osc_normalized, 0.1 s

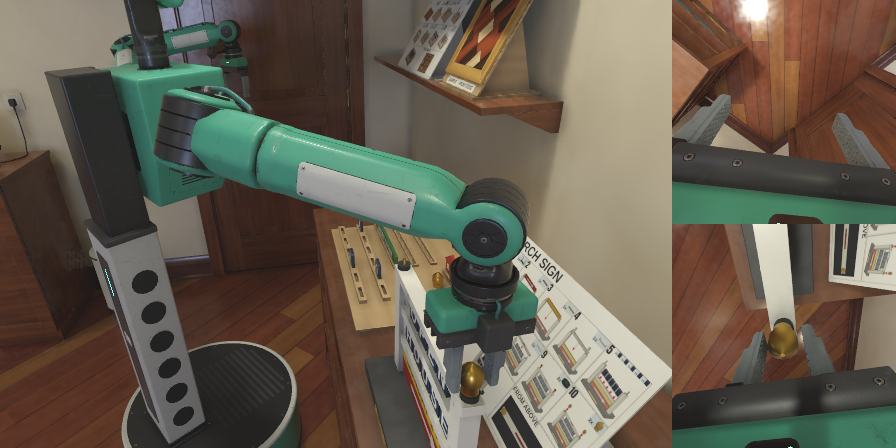R 2 -931 297, 0 0 -100, 86 -52 0, 38. L 477 375 434, 0 0 -100, 0 100 0, 110. Base. Camera -369 -1130 705, 58 68 -44, 74 -67 -5

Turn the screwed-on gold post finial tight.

[0.001, 0.001, -0.002, 0.000, 0.000, 0.000, 0.57, 0.000, 0.000, 0.000, 0.000, 0.000, 0.000, -1.00, 0.000, 0.000, 0.000]
